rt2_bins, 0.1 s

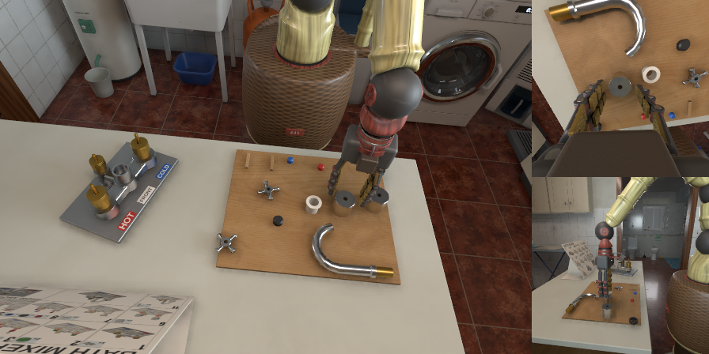R 525 104 88, -1 0 -100, -19 -98 0, 59. Camera 952 -96 686, -60 1 -80, -5 100 5

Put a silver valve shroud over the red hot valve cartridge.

0 128 128 122 128 128 128 141
